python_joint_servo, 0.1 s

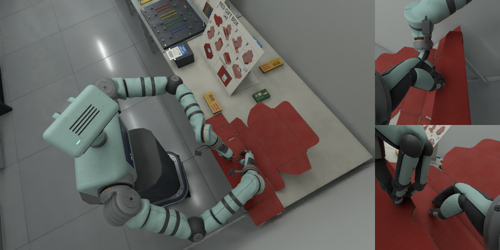R joints 45 37 -20 79 104 -79 7, 564 -152 867, -19 39 -90, 74 66 13, 13, tips 13 27 105, 18 52 106, 3 53 105. L joints 78 18 -67 90 61 -72 66, 491 -143 907, 8 -8 -99, -71 70 -11, 0, tips 13 -34 105, 18 -42 105, 4 -37 103. Torso joints 229. Base. Camera 350 -337 1859, 1 40 -92, 95 -29 -11
right.servo_j([0.779, 0.644, -0.356, 1.378, 1.823, -1.384, 0.114])
right.gripper.move(0.013)
right.move_thumb(0.013, 0.027, 0.105)
right.move_index(0.018, 0.052, 0.106)
right.move_middle(0.003, 0.053, 0.105)
left.servo_j([1.368, 0.317, -1.173, 1.573, 1.067, -1.265, 1.156])
left.gripper.move(0.000)
left.move_thumb(0.013, -0.034, 0.105)
left.move_index(0.018, -0.042, 0.105)
left.move_middle(0.004, -0.037, 0.103)
torso.move(0.229)
base.move(0.000, 0.000, 0.000)

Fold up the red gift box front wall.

right.servo_j([0.773, 0.639, -0.360, 1.368, 1.815, -1.382, 0.109])
right.gripper.move(0.019)
right.move_thumb(0.010, 0.021, 0.105)
right.move_middle(0.003, 0.054, 0.107)
left.servo_j([1.270, 0.434, -1.166, 1.838, 0.978, -1.333, 1.308])
left.gripper.move(0.019)
left.move_thumb(0.013, -0.020, 0.105)
left.move_index(0.020, -0.059, 0.107)
left.move_middle(0.003, -0.057, 0.106)
